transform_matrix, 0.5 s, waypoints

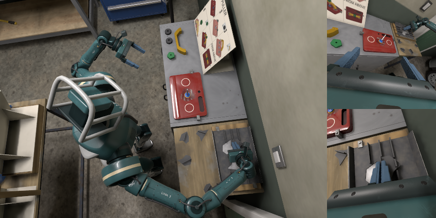R 590 -262 59, 18 65 -74, 97 -26 0, 3. L 294 331 249, 62 -59 -52, -53 -80 28, 110. Base. Camera 285 -350 1269, 2 33 -94, 93 -36 -11
right matrix: 0.193 0.965 0.177 0.590 0.715 -0.261 0.648 -0.262 0.672 0.001 -0.741 0.059; gripper: 0.003
left matrix: 0.576 -0.529 0.623 0.294 -0.101 -0.802 -0.588 0.331 0.811 0.276 -0.516 0.249; gripper: 0.110
base: 0.000 0.000 0.000

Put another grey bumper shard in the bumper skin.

right matrix: 0.193 0.965 0.177 0.590 0.715 -0.262 0.648 -0.262 0.672 0.002 -0.740 0.041; gripper: 0.000
left matrix: 0.576 -0.529 0.623 0.294 -0.101 -0.802 -0.589 0.331 0.811 0.277 -0.516 0.249
